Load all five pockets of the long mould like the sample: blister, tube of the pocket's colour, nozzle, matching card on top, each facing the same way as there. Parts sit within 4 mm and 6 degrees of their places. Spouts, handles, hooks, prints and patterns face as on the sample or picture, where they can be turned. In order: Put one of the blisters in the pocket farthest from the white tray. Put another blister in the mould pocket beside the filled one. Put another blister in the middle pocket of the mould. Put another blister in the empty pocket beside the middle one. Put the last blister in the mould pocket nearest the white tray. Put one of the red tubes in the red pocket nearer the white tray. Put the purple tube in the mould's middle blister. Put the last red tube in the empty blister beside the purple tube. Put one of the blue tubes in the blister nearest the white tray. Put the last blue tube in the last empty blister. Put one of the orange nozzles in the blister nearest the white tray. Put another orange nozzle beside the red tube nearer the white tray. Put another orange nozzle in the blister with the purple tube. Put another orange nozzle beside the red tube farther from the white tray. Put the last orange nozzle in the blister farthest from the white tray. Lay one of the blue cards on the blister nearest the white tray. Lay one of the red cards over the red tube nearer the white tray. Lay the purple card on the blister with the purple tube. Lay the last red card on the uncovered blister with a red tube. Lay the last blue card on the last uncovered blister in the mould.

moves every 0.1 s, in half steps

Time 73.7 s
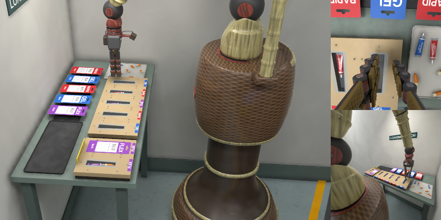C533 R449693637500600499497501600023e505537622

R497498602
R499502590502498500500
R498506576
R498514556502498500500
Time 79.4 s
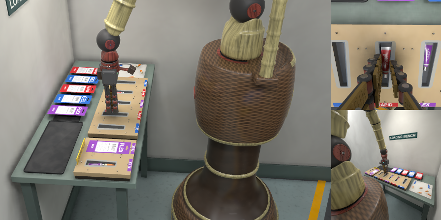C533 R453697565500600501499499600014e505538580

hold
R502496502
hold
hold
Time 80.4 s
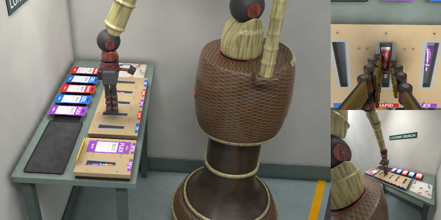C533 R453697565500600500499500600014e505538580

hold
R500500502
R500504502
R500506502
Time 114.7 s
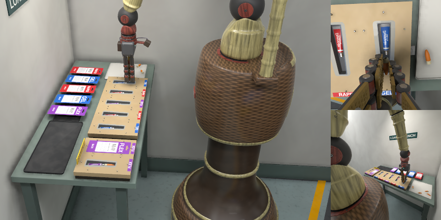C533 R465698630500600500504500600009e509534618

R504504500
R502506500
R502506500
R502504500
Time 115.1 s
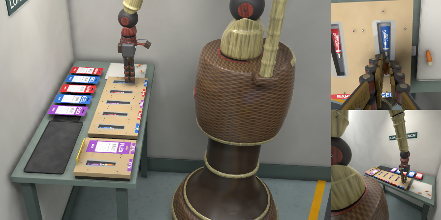C533 R465700630500600500504500600009e508536618

R502500500498500502506
hold
R502496500500500500500
hold
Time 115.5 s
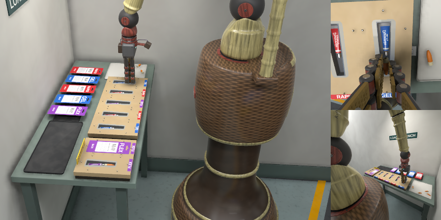C533 R465700630500600500504500600010e508536619

hold
hold
hold
hold
R502490502500502500500
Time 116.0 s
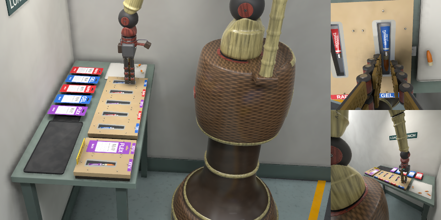C533 R465700630500600500504500600015e508536619

R502480508500504500500
R499470526500514500503
R501464546500524500500
R500472572502536500500
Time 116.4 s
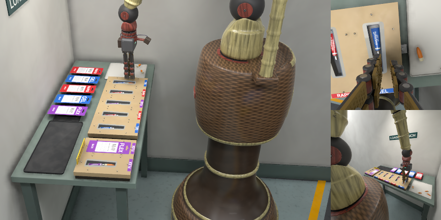C533 R465694635500600500514500599015e511533621

R497486590502546500500
R497496602502552500500
R497498606504554500500
R497496604504552502500
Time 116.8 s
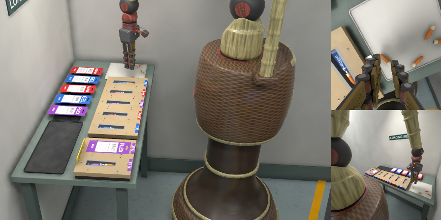C533 R464693656500600501549499587018e513534632

R499496598504550500500
R499500588504546500500
R500506574504540500500
R498514554504530502500
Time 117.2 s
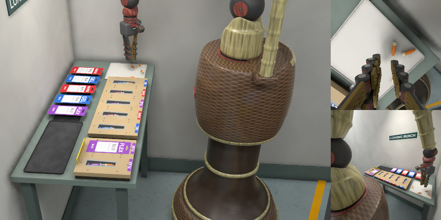C533 R463694675500600502576499566018e513538642

R499520538502520502500
R501518520502510500500
R500510508502504500500
R502504500502502500500
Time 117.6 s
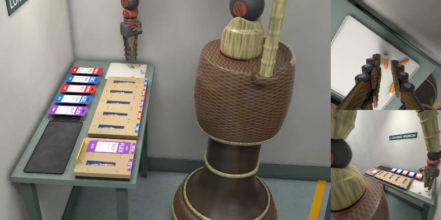C533 R463698681500600502582498558018e512542646

hold
hold
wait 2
R500496496
hold
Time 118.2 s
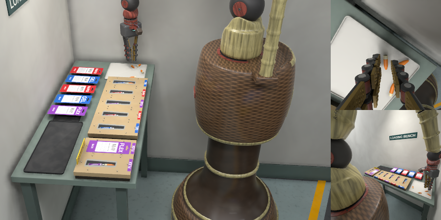C533 R463698681500600503582498557018e512543646

hold
hold
R502502498
R500508498498500500500
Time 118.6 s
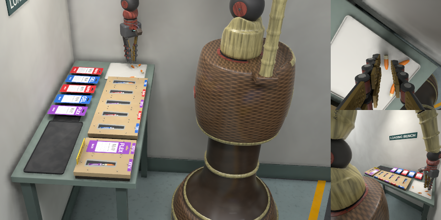C533 R463699681500600503582498557018e511543646

R500520498
R500528500
R502528498
R502520498
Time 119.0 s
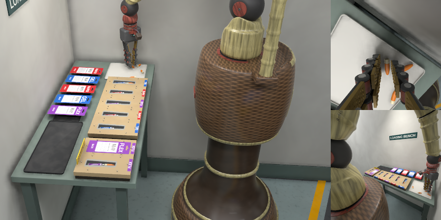C533 R462705681501600502582498557018e509547648

R504512496
R502504498
hold
R500498500500502502490
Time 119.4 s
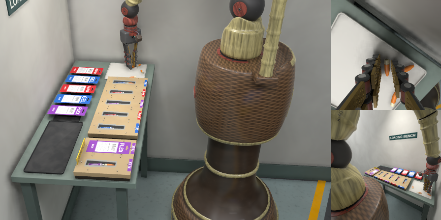C533 R462707681500600502582499557018e508549648

hold
R502498498500500500500
hold
hold
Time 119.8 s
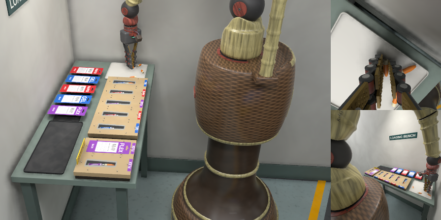C533 R462707681500600502582499557010e508549649

hold
hold
hold
R502488496
R502476490500498500500
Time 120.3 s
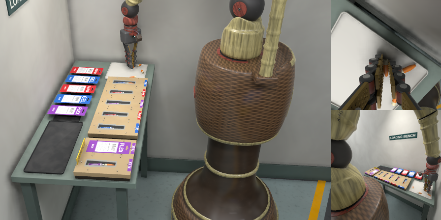C533 R462706681500600502582499557009e509548648

R501456472500490500500
R502442450500482500500
R500440424500472500500
R503454400500464500500
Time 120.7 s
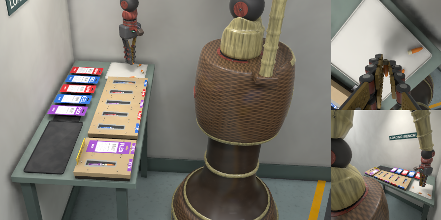C533 R462695668500600502572499570009e512539640

R504474388498460500500
R502490386498460498500
R502498384498458498500
R502498384498458500500
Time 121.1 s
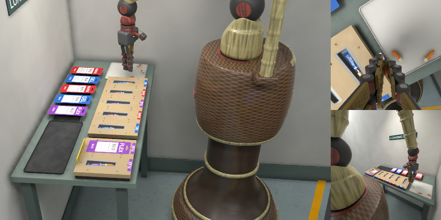C533 R462693643500600502548498588009e512533626

R504496384496458500500
R504498384496458498500
R502500390498460500500
R501502402498464500500
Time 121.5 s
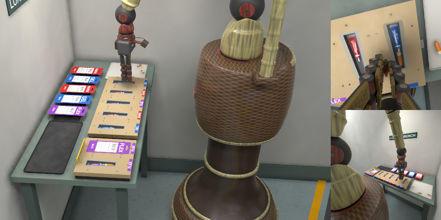C533 R463693619500600502519498598009e511531613

R503510420496472500500
R502518440496478500500
R503518464498486500500
R501512482498492500500
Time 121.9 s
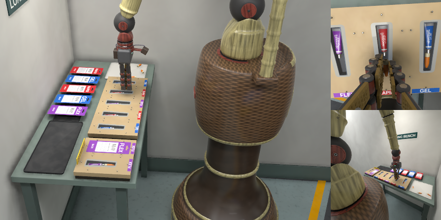C533 R463697608500600501505499600009e509533605

R502506494
R502500500
hold
hold
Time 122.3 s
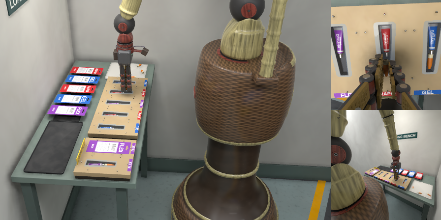C533 R463697607500600500504500600009e508534605

hold
hold
R502498502
R502498504
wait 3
R502500500
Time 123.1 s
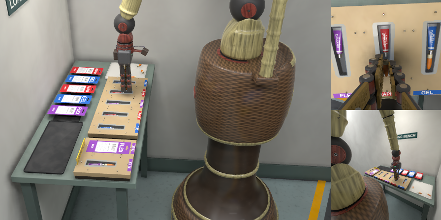C533 R463697608500600500504500600009e508534605

R502504500
R502506500
R502506500
R502504502
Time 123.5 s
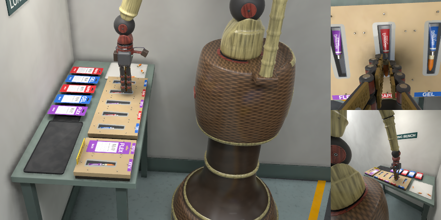C533 R463699608500600500504500600009e507535605

R502502502500500500506
hold
hold
hold
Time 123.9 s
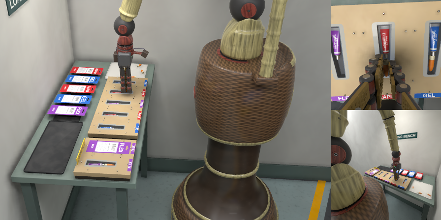C533 R463700608500600500504500600009e507536605

hold
hold
hold
hold
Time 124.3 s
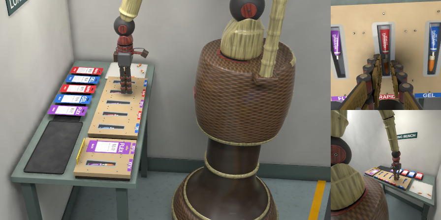C533 R463700608500600500504500600015e507536605

R504490502500498502500
R504480508500494502500
R505470520500482500503
R507464534498470500500
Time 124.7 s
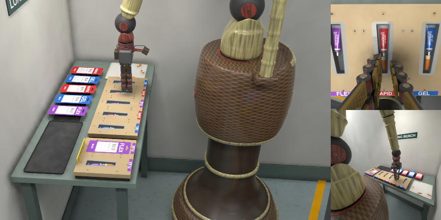C533 R463696610499600500498500600015e509533606

R512472552498454500500
R516486567500442500500
R514494572500434500500
R516498575502430500500
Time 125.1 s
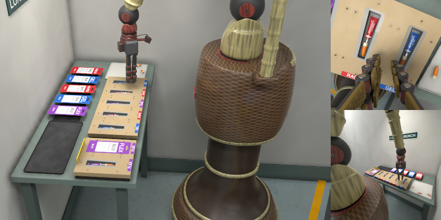C533 R466693623499600499459501591018e513530614

R516498577502430500500
R518498575502430500500
R516498575502430500500
R516498575502430500500
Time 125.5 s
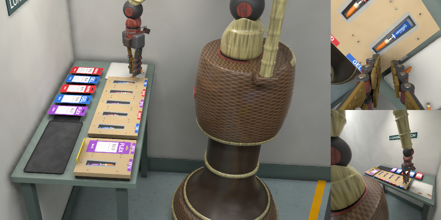C533 R469693639499600499419500558018e515531623

R516496577500430500500
R518496575500430500500
R516498573502432500500
R516498571502434500500
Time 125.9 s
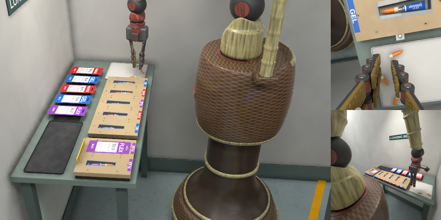C533 R472693655500600499401500511018e517532633

R514500562502440500500
R512506552502450500500
R509516536502462500500
R507520526502472500500
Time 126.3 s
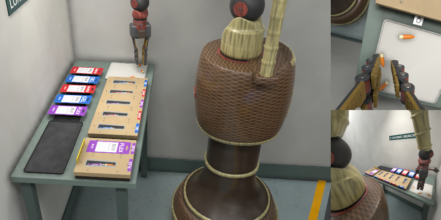C533 R474695667500600499404500473018e518535640

R504518514502484500500
R504512504
R502502500500498502500
hold
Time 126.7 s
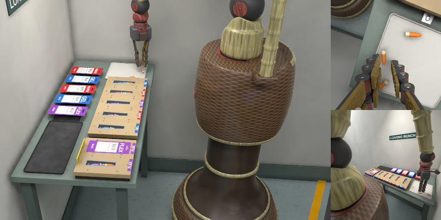C533 R475698669500600499406500466018e517537642

hold
R502498498
hold
hold
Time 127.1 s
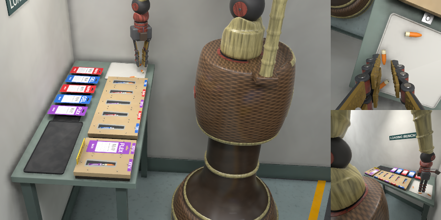C533 R475698669499600499406499466018e517537642

R502496496
hold
hold
hold
R502502500
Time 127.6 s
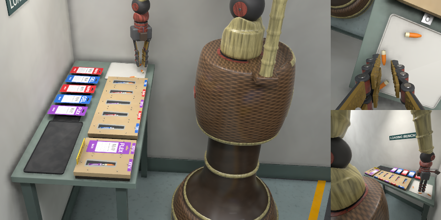C533 R475698669499600499406499466018e517537642

R504508502502502500500
R504520500
R504526498
R502526498
